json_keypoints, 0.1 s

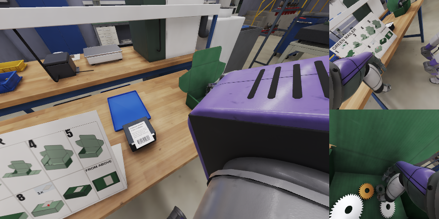R 285 -670 34, 0 0 -100, 62 -79 0, 41, tips 15 18 125, 24 75 125, 7 75 125, -10 40 66. L 249 371 134, 0 0 -100, -57 82 0, 42, tips 15 -18 124, 21 -75 125, 4 -75 126, -13 -76 122. Base. Head -50 45. Camera 148 -62 484, 45 -54 -71, -77 -64 0
{"right": {"points": [284.5, -670.0, 153.6, 265.7, -646.1, 33.5, 303.4, -694.4, 33.6], "thumb": [14.9, 18.5, 124.6], "index": [23.7, 74.8, 125.5], "middle": [6.6, 74.7, 125.1], "ring": [-9.8, 40.3, 65.6]}, "left": {"points": [249.4, 371.5, 254.2, 231.8, 396.9, 134.2, 266.9, 345.9, 134.2], "thumb": [14.8, -18.3, 124.3], "index": [21.3, -75.4, 125.4], "middle": [3.9, -75.1, 125.6], "ring": [-12.8, -75.8, 121.8]}, "base": [0.0, 0.0, 0.000], "head": [-0.873, 0.786]}

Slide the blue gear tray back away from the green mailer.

{"right": {"points": [284.5, -670.1, 193.6, 265.6, -646.0, 73.5, 303.4, -694.5, 73.6], "thumb": [15.0, 17.7, 124.7], "index": [23.6, 74.8, 125.4], "ring": [-9.8, 40.7, 65.2]}, "left": {"points": [249.4, 371.5, 254.4, 231.7, 396.9, 134.4, 266.8, 345.9, 134.4], "thumb": [14.9, -18.7, 124.2], "index": [21.3, -74.8, 125.4], "middle": [3.9, -74.4, 125.5], "ring": [-12.7, -75.0, 121.8]}, "base": [0.0, -0.1, 0.000], "head": [-0.871, 0.786]}
